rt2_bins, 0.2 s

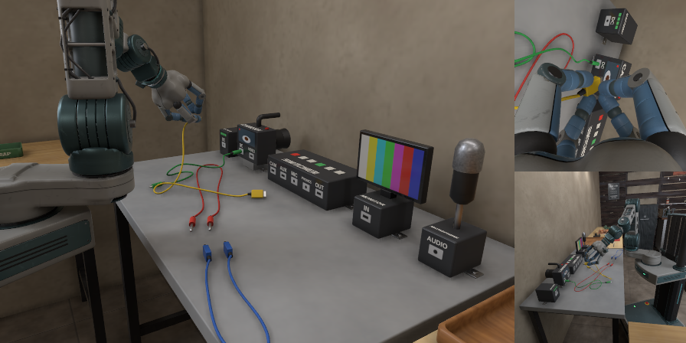R 578 41 192, 77 0 -64, 46 -70 55, 16, tips 0 -26 157, 10 0 150, 0 10 150, -22 0 156. Base. Camera -237 -788 391, 76 57 -31, 60 -80 0

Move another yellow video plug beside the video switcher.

0 107 102 140 127 130 111 253 128 128 128 128 128 128 128 128 128 128 128 128 128 128 128
